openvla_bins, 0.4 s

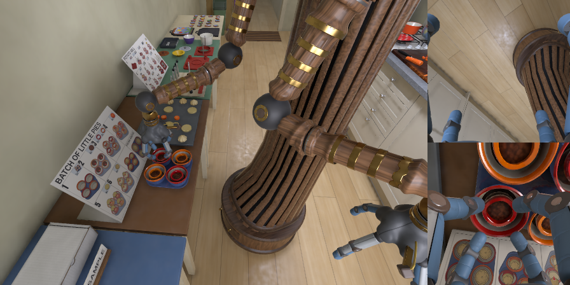R -258 41 1030, 1 70 72, -63 56 -54, 61, tips 0 -41 179, 40 -1 179, 0 40 179, -41 0 178. L 440 287 573, 1 70 72, -100 8 -6, 195, tips 0 110 179, 110 0 179, 0 -110 179, -110 0 179. Base. Camera 841, -1 -70 -72

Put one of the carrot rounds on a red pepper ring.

117 89 152 128 135 134 93 128 127 128 130 129 128 128 130 128 127 128 128 128 128 128 128 128 128 255 128 128 128 128 128 128 128 128 128 128 128 128 128 128 128
